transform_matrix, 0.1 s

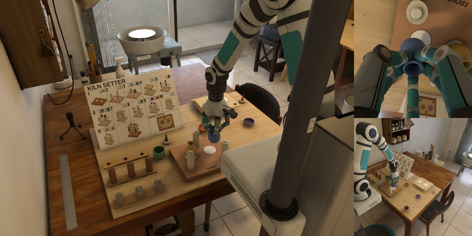R 447 77 148, 0 -1 -100, 61 79 -1, 19, tips 0 -17 146, 17 -5 146, 11 15 146, -10 14 146, -17 -5 146. Base. Camera -374 554 860, 77 -29 -57, -38 -93 -4
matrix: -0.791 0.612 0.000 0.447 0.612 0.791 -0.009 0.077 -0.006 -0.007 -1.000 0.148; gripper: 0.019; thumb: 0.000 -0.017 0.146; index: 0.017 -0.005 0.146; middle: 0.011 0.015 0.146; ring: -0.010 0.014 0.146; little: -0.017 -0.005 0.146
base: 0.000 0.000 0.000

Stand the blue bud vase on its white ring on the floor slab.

matrix: -0.753 0.658 0.001 0.446 0.658 0.753 0.001 0.094 0.000 0.001 -1.000 0.151; gripper: 0.004; thumb: 0.000 0.000 0.136; index: -0.008 0.003 0.129; middle: -0.004 -0.005 0.130; ring: 0.005 -0.006 0.129; little: 0.008 0.003 0.129
